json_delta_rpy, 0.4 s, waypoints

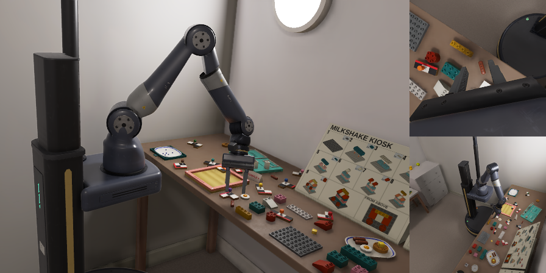R 334 -285 60, -32 -32 -89, -69 73 -1, 46. Base. Camera -535 -1084 609, 63 71 -30, 76 -64 8

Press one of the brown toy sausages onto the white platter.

{"arm": {"position": {"x": -4.6, "y": 1.7, "z": -6.1}, "rotation": {"roll": 0.3, "pitch": 0.9, "yaw": -0.6}}, "base": {"forward": 0.1, "left": 0.1, "turn_left": 0.0}}
